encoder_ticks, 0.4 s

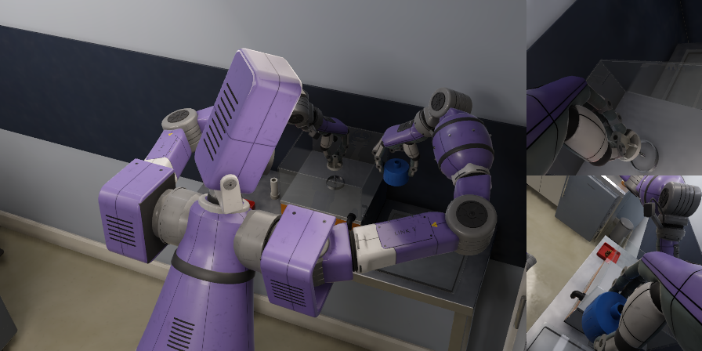R joints 128 64 -81 92 127 -88 -58, 473 -247 309, 0 0 -100, -3 100 0, 52, tips 15 12 124, 24 79 126, 6 79 125, -10 43 56. L joints 111 20 -74 95 61 -74 39, 562 -56 222, -1 0 -100, -83 56 0, 8, tips 14 -35 124, 25 -58 125, 6 -59 125, -10 -43 56. Torso joints 386. Base. Camera -748 -568 1380, 66 37 -65, 43 -90 -7
3509,2772,1130,3091,3491,1047,1385,52,15,12,124,24,79,126,6,79,125,-10,43,56,3316,2279,1206,3128,2739,1201,2490,8,14,-35,124,25,-58,125,6,-59,125,-10,-43,56,386,0,0,2048

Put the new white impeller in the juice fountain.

3508,2773,1129,3092,3491,1047,1384,37,16,37,120,22,67,124,6,65,122,-10,43,56,3282,2285,1192,3135,2703,1229,2498,0,16,-47,121,23,-50,123,6,-53,123,-10,-43,56,386,0,0,2048
